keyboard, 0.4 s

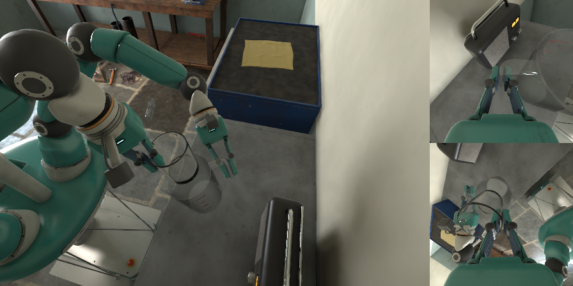R -124 357 223, 28 96 7, -86 29 -42, 5. L 29 481 273, 39 53 -75, -92 22 -33, 8. Camera 662, -1 80 60, 100 2 0

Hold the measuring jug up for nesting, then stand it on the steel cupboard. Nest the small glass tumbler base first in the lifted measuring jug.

R> d5 f16 w2 x5 L> x8
